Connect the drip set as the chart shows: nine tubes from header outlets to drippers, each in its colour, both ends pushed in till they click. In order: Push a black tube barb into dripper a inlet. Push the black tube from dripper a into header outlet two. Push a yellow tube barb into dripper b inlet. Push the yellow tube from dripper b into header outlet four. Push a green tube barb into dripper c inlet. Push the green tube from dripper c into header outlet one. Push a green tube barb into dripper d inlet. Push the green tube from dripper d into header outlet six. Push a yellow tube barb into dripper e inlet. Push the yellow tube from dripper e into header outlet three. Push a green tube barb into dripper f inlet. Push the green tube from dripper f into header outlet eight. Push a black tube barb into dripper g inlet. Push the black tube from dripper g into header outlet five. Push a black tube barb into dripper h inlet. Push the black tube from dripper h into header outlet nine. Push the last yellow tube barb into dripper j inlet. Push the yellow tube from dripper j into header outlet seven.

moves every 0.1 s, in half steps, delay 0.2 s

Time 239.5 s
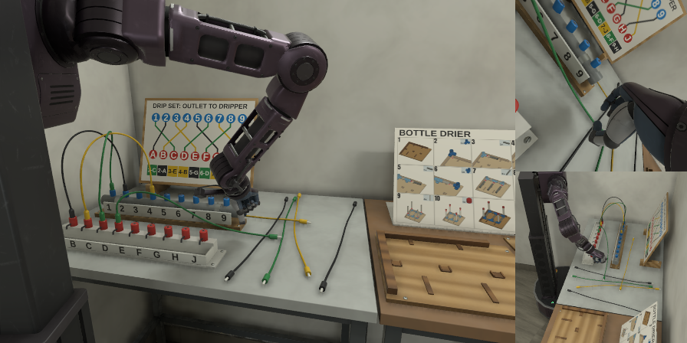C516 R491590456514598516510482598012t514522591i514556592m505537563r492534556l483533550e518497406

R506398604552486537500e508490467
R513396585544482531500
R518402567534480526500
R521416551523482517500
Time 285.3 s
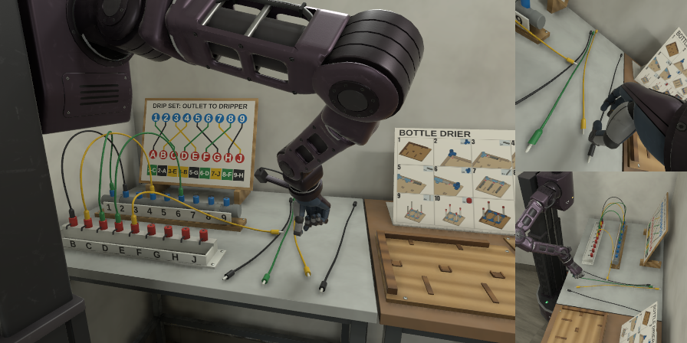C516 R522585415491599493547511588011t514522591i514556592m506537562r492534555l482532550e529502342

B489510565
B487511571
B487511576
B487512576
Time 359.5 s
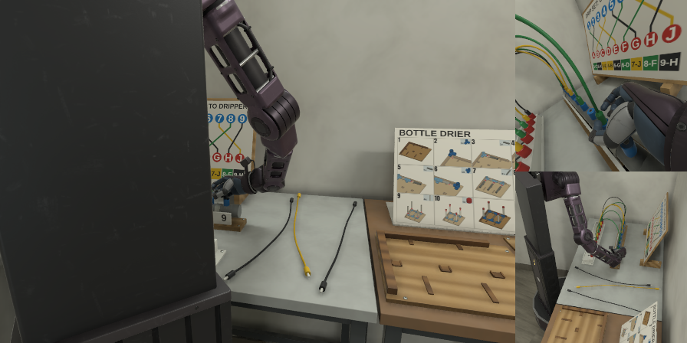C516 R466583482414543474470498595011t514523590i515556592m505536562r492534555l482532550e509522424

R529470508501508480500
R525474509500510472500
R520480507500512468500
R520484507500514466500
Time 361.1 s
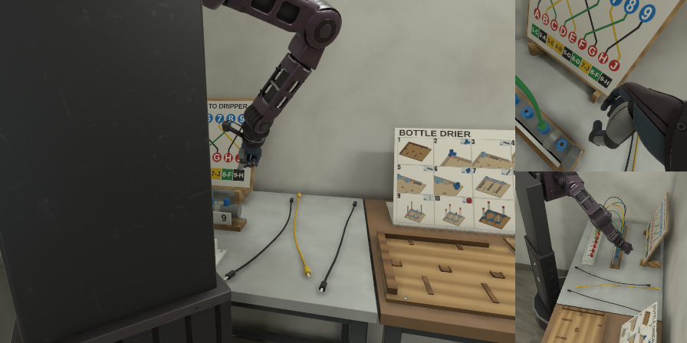C516 R488571490478597495511508599011t514523590i515556592m505536562r492534555l482532550e532475447

R516488507500514464500
R517488509500514464500
R512492507500510472500
hold
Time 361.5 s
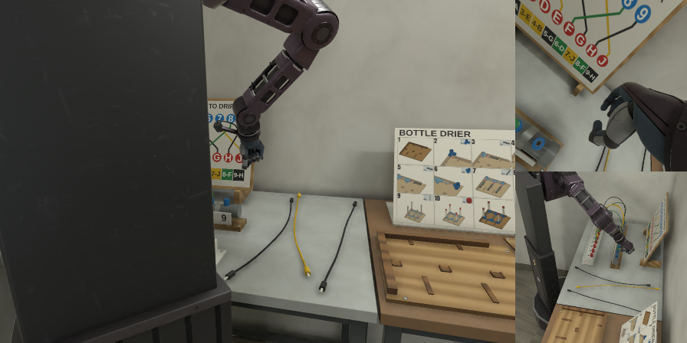C516 R493569492503600495522504597011t514523590i515556592m505536562r492534555l482532550e531477448

R500500500500502496500
hold
hold
B500501498
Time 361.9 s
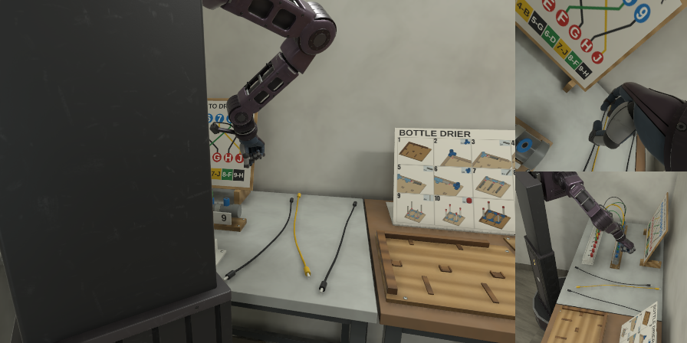C516 R494569492506600495524504597011t514523590i515556592m505536562r492534555l482532550e530478449

R498498498 B500503491
B500506480
B500510468
B499513458
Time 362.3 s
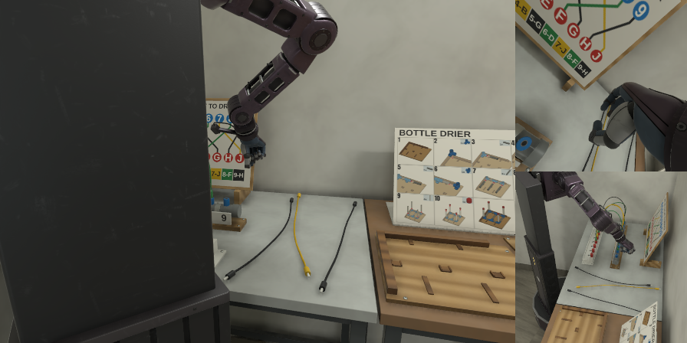C516 R496569490506600495526504596011t514523590i515556592m505536562r492534555l482532550e531478446

B499516448
B500519440
B500522432
B500523426
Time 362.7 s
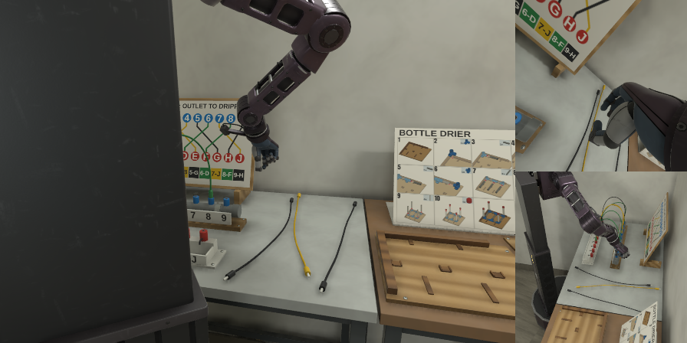C516 R507569478505600494540504592011t514523590i515556592m505536562r492534555l482532550e535478429

B500524421
B500526418
B500527417
B501526417
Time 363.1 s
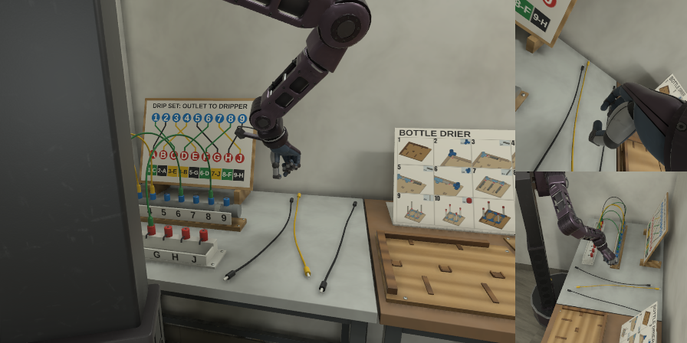C516 R519569456504600493559504581011t514523590i515556592m505536562r492534555l482532550e536478402

B501525419
B500525421
B500524425
B500522431
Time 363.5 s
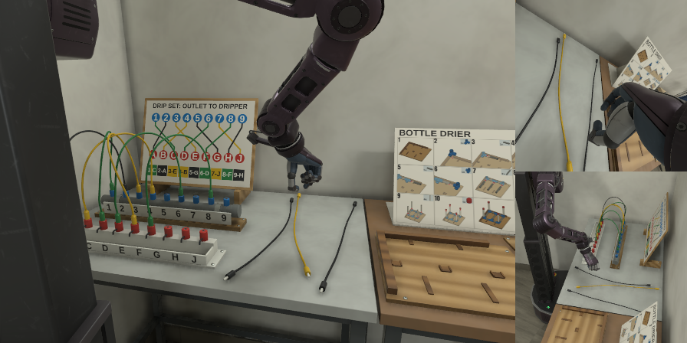C516 R527569430502600492576504564011t514523590i515556592m505536562r492534555l482532550e531478374

B500519438
B500516447
B500514456
B499511466
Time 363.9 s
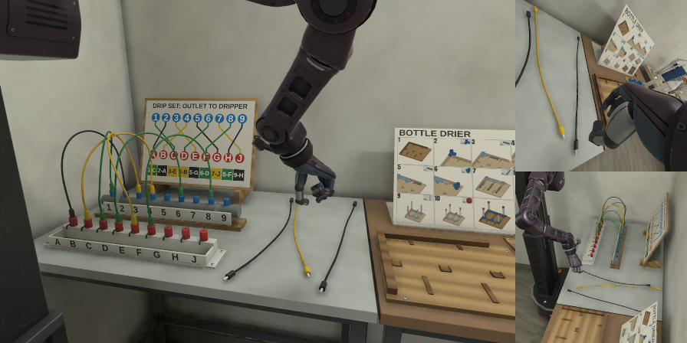C516 R529569408500600492588503548011t514523590i515556592m505536562r492534555l482532550e522478354

B499507476
B500503488
hold
hold
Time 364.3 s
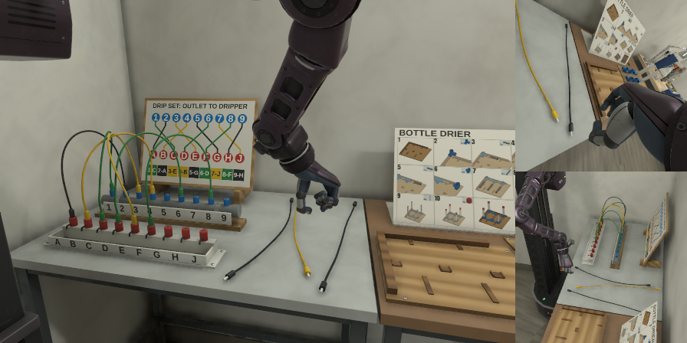C516 R528569401500600492590503543011t514523590i515556592m505536562r492534555l482532550e518478346

hold
hold
hold
hold
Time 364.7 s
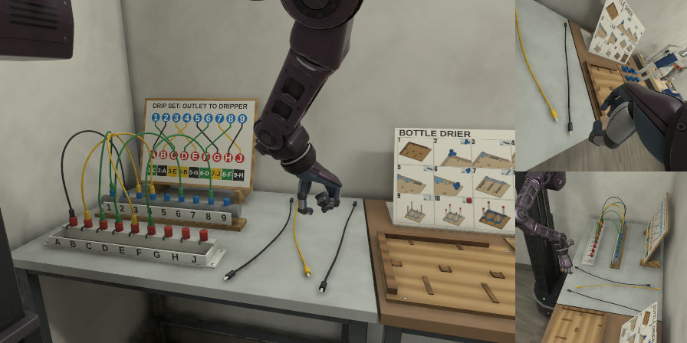C516 R529569401500600492590504543011t514523590i515556592m505536562r492534555l482532550e518478346

hold
R494502502500502500500
R474508506496514502500
R453516511494528504500
R443520516492536504500
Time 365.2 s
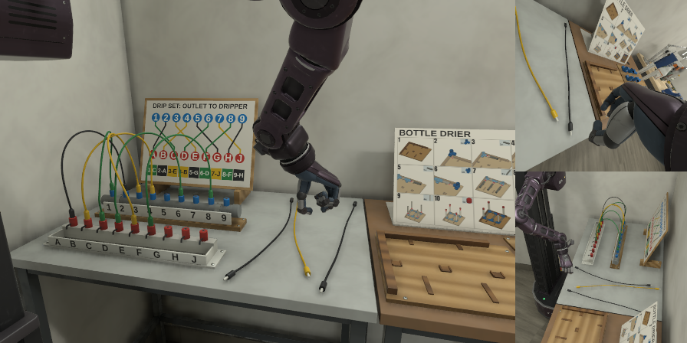C516 R527570402499600491592504539011t514523590i515556592m505536562r492534555l482532550e518480346

R443520516492536504500
R455516511492528502500e485546525
R465514510494518502500e500518536
R473510510496514502500e519486555
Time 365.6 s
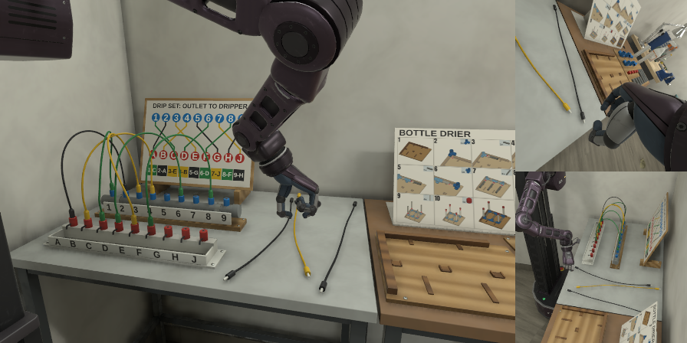C516 R516573404493599487598509516011t514523590i515556592m505536562r492534555l482532550e514493350

R474508508496514502500e526472569
R476508505496516502500e525466575
R468512506494522504500e517472587
R458514507494528504500e508478598
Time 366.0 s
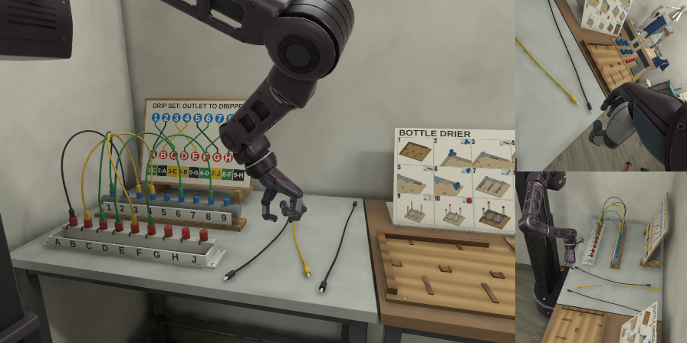C516 R510576406490599486599511506011t514523590i515556592m505536562r492534555l482532550e518489364

R452516509492532504500e496492594
R447518511490534505500e485504587
R441522512490536505500e479514577
R441522512490536505500e474518570
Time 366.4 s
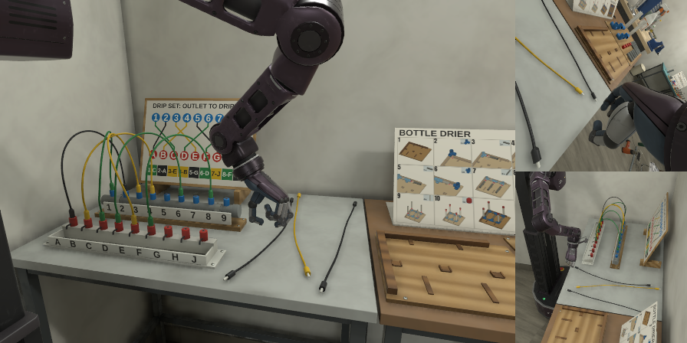C516 R502579407485598485598513486011t514523590i515556592m505536562r492534555l482532550e517487382

R441522512490536505500e472516564
R441522514490536505500e471518556
R449526511488532505500e469518552
R460530506482526505500e467522546
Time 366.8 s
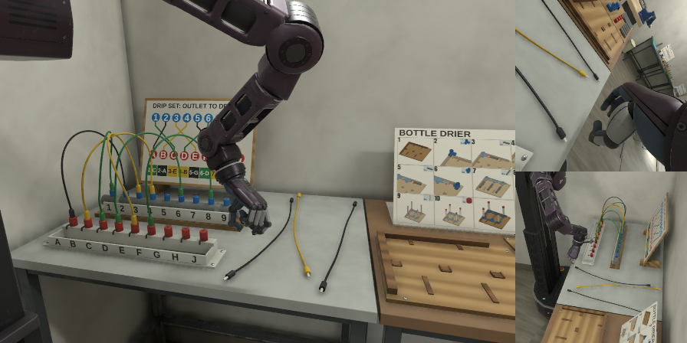C516 R489584410477596483589514458011t514523590i515556592m505536562r492534555l482532550e512491396

R476536503476518505500e463526542
R488544499470512506500e453534543
R498542494466506504500e447534543
R502536496464504504500e440536542
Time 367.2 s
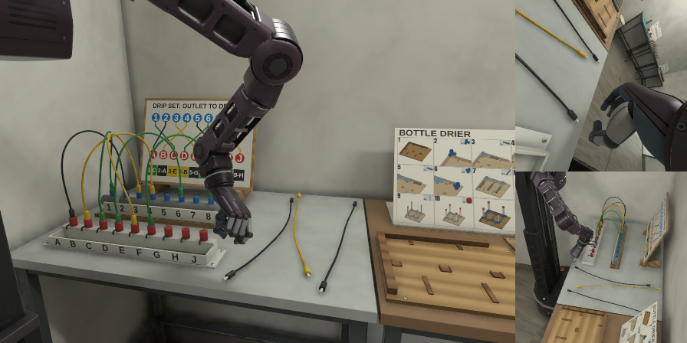C516 R483592410470591472582509443011t514523590i515556592m505536562r492534555l482532550e503496406

R502526496472502504500e452532529
R500518500
R500512498
R500510498
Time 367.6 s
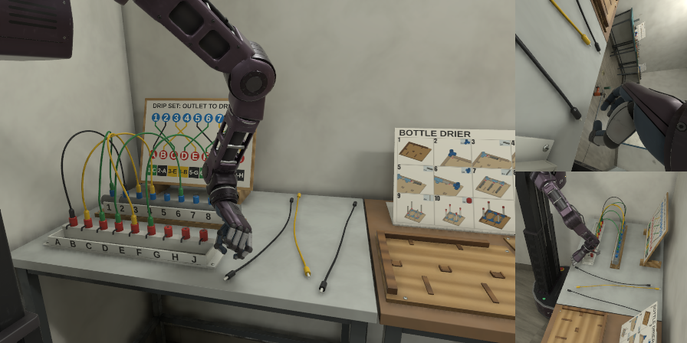C516 R484597409467584456580500440011t514523590i515556592m505536562r492534555l482532550e494502412

hold
hold
hold
hold
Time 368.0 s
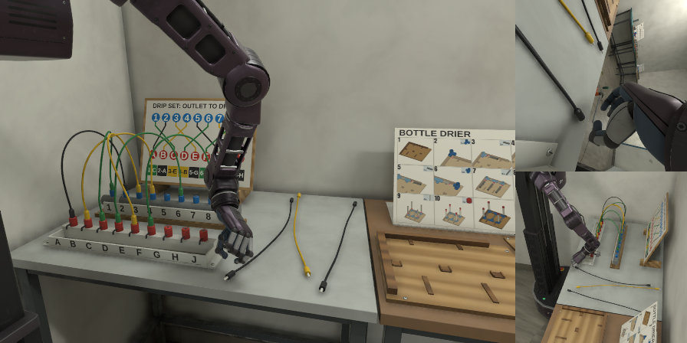C516 R484599409467584456580500441011t514523590i515556592m505536562r492534555l482532550e493503412

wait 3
R496526502500494498500
R496550504502490498500
R496550504
R498534502500496500500
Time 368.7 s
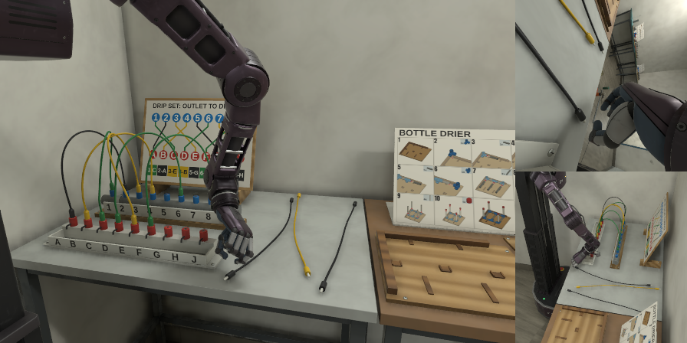C516 R484604409469584455582500443011t514523590i515556592m505536562r492534555l482532550e488508412

R500520500
R500512498
hold
hold
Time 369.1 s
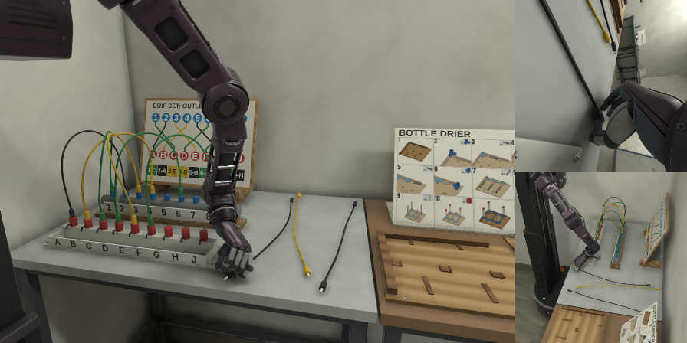C516 R484609410470584455583500445011t514523590i515556592m505536562r492534555l482532550e483512411

hold
Rt500505500i500495500
hold
R496500500
Ri500495500
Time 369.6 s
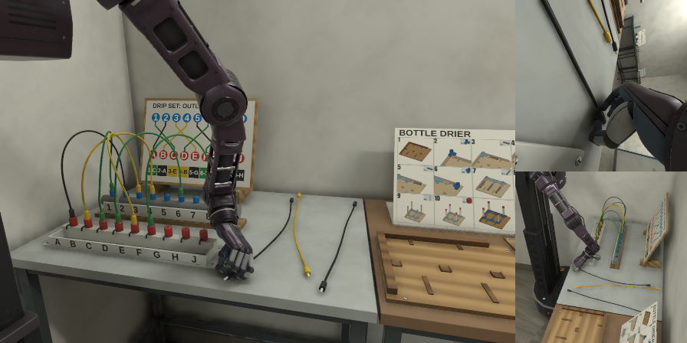C516 R484609410470584455583500445007t514526590i515554591m505536562r492534555l482532550e483512411

hold
Rt500496500i500495500
Rt500500499i500498499
Rt501506497i501494497m500500498r500500498l500500498
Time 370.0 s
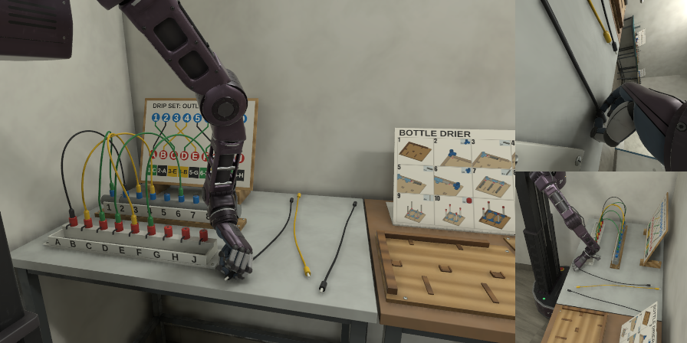C516 R484609410470584455583500445004t514527590i515551592m505536562r492534555l482532550e483512411

Rt502512495i502490494m500500497
Rt501509496i502492495r500500497l501500498
Rt500506498i501493497m500500497l501501498
Rt500504499i501495498r500500498
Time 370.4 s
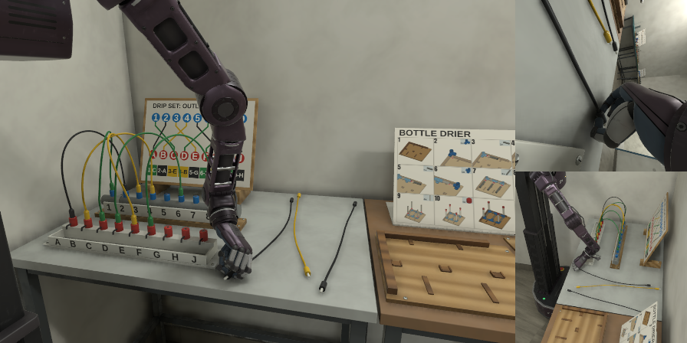C516 R484609410470584455583500445002t515528589i515549591m505536560r492534553l482533548e483512411

Rm500500497r500500498l500500498
Rr500500498l500500498
Rt501505498i501494497m500500497r500500498
R498490500502500500500i501495498r499500498l500500498
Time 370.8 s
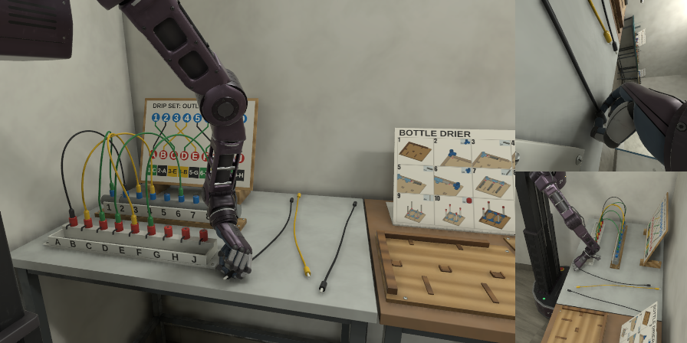C516 R484609410470584455583500445002t514528590i516549591m505536556r492534551l483533546e483512411

R498472502506500498500m500500498r499501498
R498452502514500497500i501494497m500501499l500501499
R496436502522502499500t501507497i501493496m500501499r500501499l500501499e578426501
R492426504530502498500t501508497i501492496m500501499r500501499
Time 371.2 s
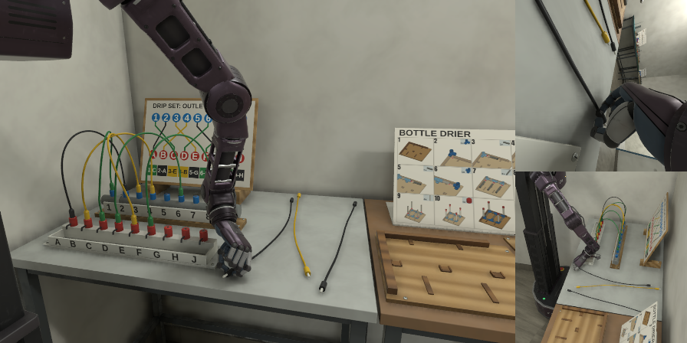C516 R484606410471586457583501445002t515528590i516549591m505536554r492534549l482533544e490507411

R490422507534502498500t501509496i502490495l500501499
R488428507536498502500t501511495i502489494r500501499
R486440507534494506500t501512494i502488493r500501499e555456453
R485454509535490508500e546478439
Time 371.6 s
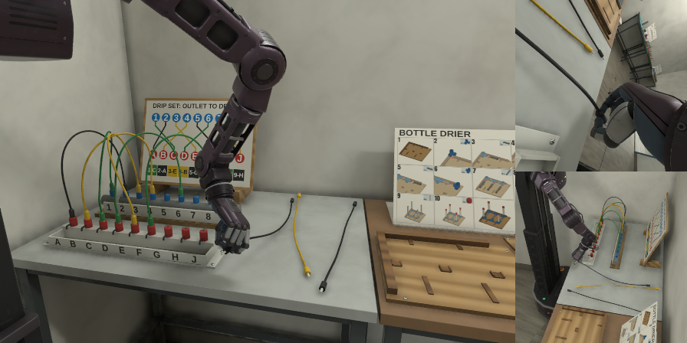C516 R483591412472593478583512446002t515528590i517548591m505538553r492535547l482535543e505491408

R487468513533484512500t502513494i500487492e536488440
R489478513531480514500t503513494e530494440
R487480515531478514500t502511495i502489493e526500432
R487482515531478514500t503512494i502488492e522502433
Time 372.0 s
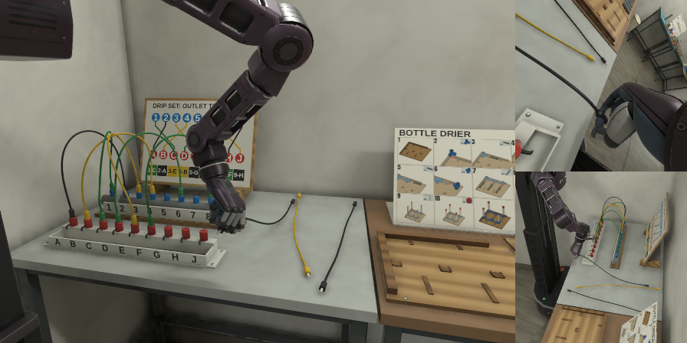C516 R480582415465594500586532461002t514528590i516548592m505538553r492536547l482535543e513487396

R489482515531478516500t502513494i501487492e518498437
R489482513531478516500e516498435
R489482515531478514500e514498435
R489482515531478514500
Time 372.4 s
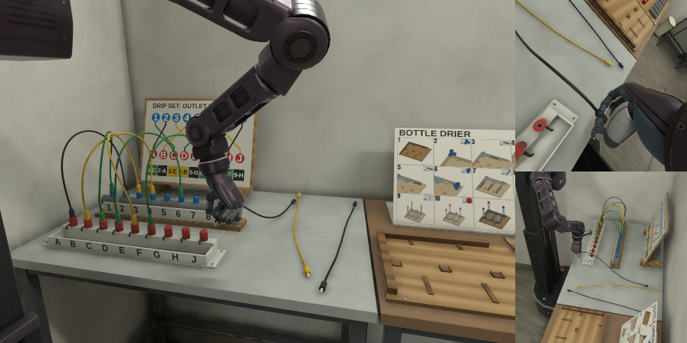C516 R478578418456589512587546481002t514528590i516548592m505538553r492536547l482535543e517487383

R489482515531480516500
R489482515531480516500
R489482515531478514500
R487482517531478514500
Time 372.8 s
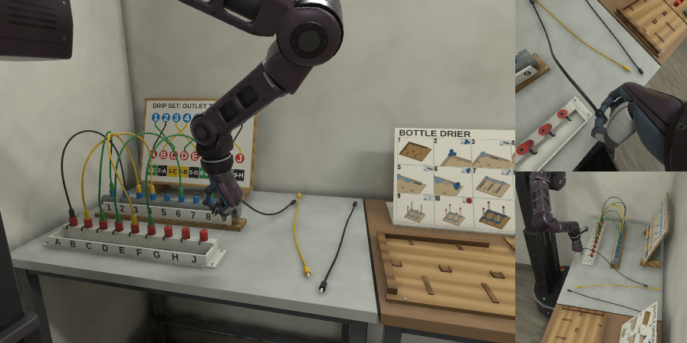C516 R475574422442578524581558508002t514528590i516548592m505538553r492536547l482535543e519486373

R487484517531478516500e502496460
R489484517531478516500t503512495i502488493e499500458
R489484515531478516500t503513494i502487492e496506460
R489484517531478514500e494510462
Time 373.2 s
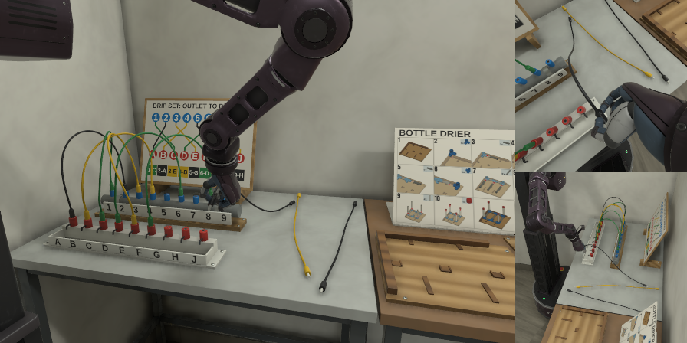C516 R473570426432567529573561531002t514528590i516548592m505538553r492536547l482535543e520485366

R487486517531478514500e492514470
R485492517529476512500e491518481
R481498517527474508500t501509496i501490494
R477502519526472506500t501507497i501492495
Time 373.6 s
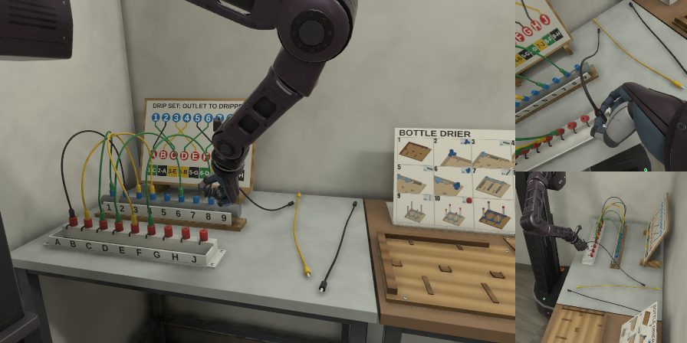C516 R470567429420553530560558555002t515528590i516548592m505538553r492536547l482535543e518487360

R473508520524468505500t501505498i502494496
R471510518522468503500i501494496
R471510518524468503500t500506498
R471510518524468503500
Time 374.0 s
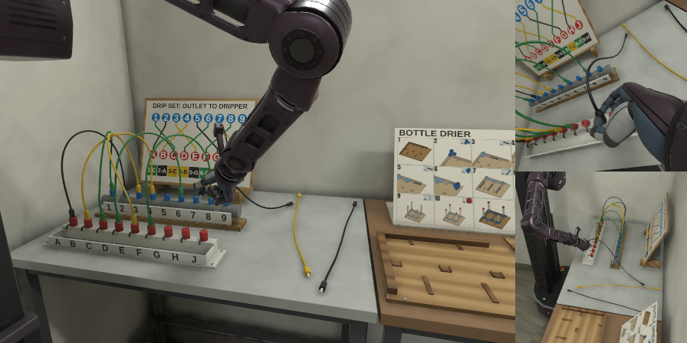C516 R464568432412544519541547578003t516528590i516548591m505538553r492536547l482535543e516493363

R471510518522468503500
R471508518522468503500
R471508518524468503500
R471508518524468503500
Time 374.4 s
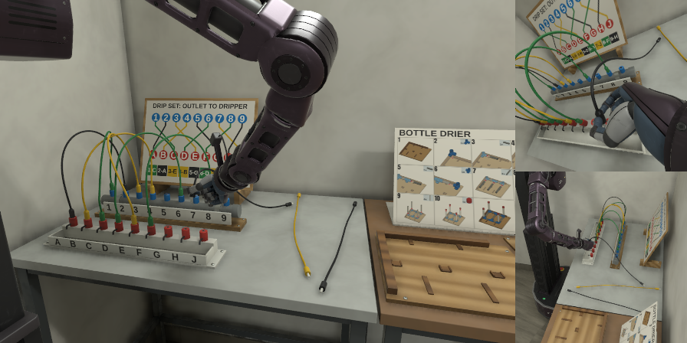C516 R459569435409540507522535591003t516528591i515548591m505538553r492536547l482535543e513499368

R471510518522468503500
R469512518522468503500e470536536
R469514518522468501500e466536536
R465524516520470499500t500508497i502492496
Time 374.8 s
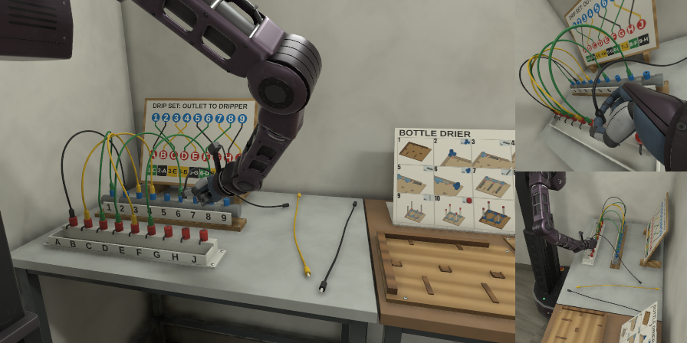C516 R453571438408538492499519598003t516528591i515548591m505538553r492536547l482535543e507506376

R463536516518474495500t500509496i502491495
R459544515518476493500t500510495i502490494
R457544513515478489500t500512494i501488493
R463538510511484489500t501513493i502487492
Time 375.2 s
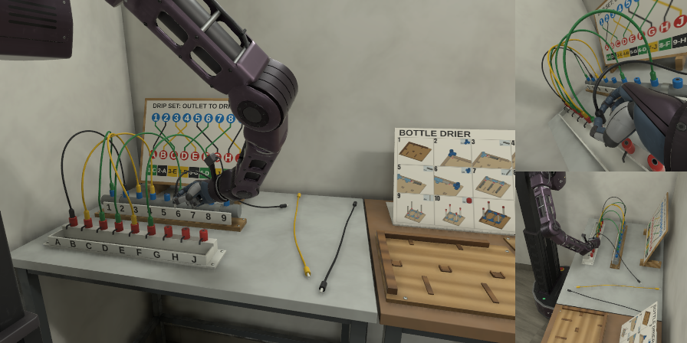C516 R445579441412542477477504597003t515528590i516548591m505538553r492536547l482535543e499513385

R480526505506492494500
R494516500t502511495i500489493
R500510498t501507497i500492495
R500506500t501506498i501494497
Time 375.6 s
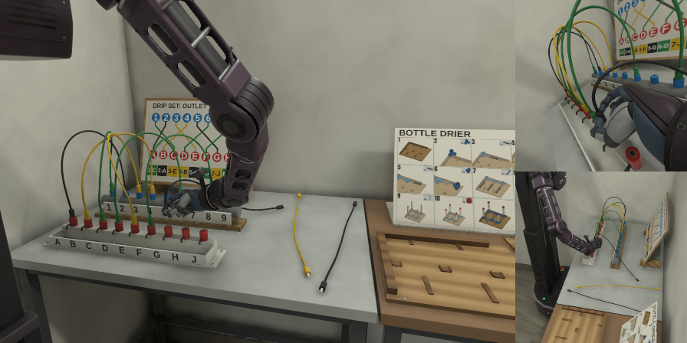C516 R441585443416547473469500595002t514528590i516548592m505538553r492536547l482535543e493517390

hold
hold
Ri501493496
hold
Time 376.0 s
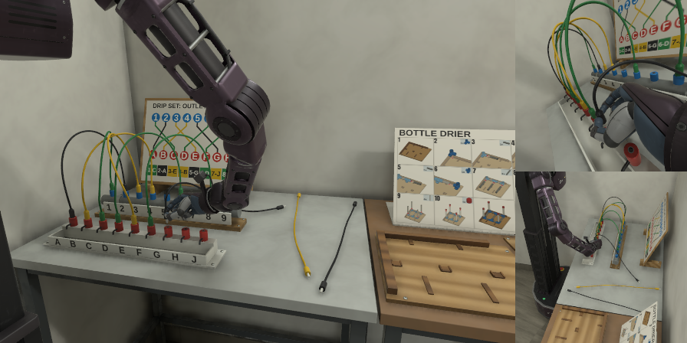C516 R441586443416547473470500595003t515528591i516548592m505538553r492536547l482535543e492517390

hold
hold
hold
hold
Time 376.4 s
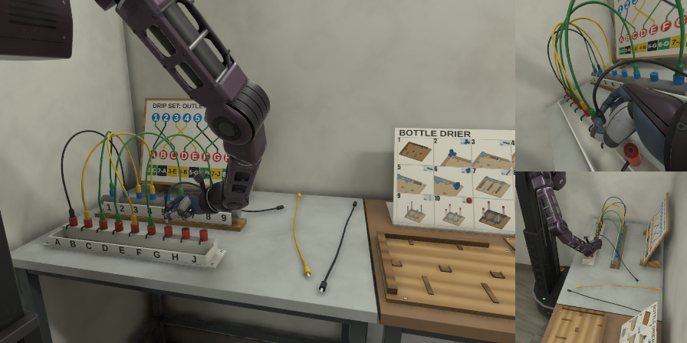C516 R441586443416547473470500595003t515528591i515548592m505538553r492536547l482535543e492517390

hold
hold
R496500498
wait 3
R500508502506500498500
R500514502512500495500
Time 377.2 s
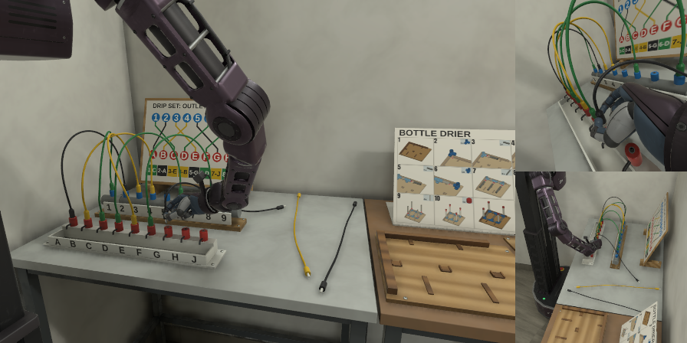C516 R441586442416547473470500595003t515528591i515548592m505538553r492536547l482535543e492517390

R498514500510500497500
R496514500
R496514500
R498514500
